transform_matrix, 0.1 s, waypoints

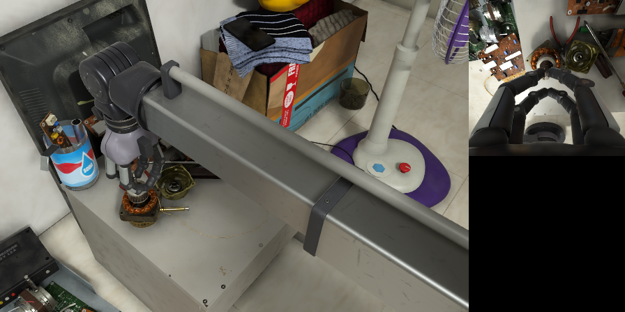R 65 972 121, 1 0 -100, 100 -2 1, 2, tips 18 -9 147, 18 9 147, -18 7 146, -18 -4 146. Camera -227 496 758, 52 44 -73, 65 -76 0
matrix: 0.020 1.000 0.011 0.065 1.000 -0.020 0.005 0.972 0.005 0.011 -1.000 0.121; gripper: 0.002; thumb: 0.018 -0.009 0.147; index: 0.018 0.009 0.147; middle: -0.018 0.007 0.146; ring: -0.018 -0.004 0.146

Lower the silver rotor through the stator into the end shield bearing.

matrix: 0.028 1.000 0.000 0.065 1.000 -0.028 0.003 0.971 0.003 0.000 -1.000 0.109; gripper: 0.000; thumb: 0.018 0.004 0.141; index: 0.018 -0.010 0.138; middle: -0.018 -0.008 0.139; ring: -0.018 0.010 0.138
